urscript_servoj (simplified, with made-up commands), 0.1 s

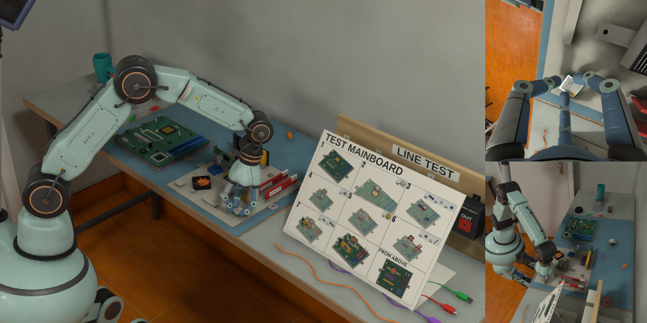R joints 34 26 87 2 71 -20, 378 -279 20, -26 7 -96, 93 -25 -27, 25, tips 0 -17 145, 20 9 146, -20 9 146. Torso joints 110. Base. Camera -658 -1385 1148, 58 61 -54, 72 -69 0
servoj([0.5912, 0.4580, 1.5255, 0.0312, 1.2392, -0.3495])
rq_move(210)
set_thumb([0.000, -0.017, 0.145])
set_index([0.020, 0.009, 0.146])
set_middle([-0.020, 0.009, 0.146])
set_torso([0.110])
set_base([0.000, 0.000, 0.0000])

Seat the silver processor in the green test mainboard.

servoj([0.5720, 0.3838, 1.5663, 0.0435, 1.2244, -0.4348])
rq_move(237)
set_index([0.014, 0.009, 0.144])
set_middle([-0.014, 0.008, 0.144])
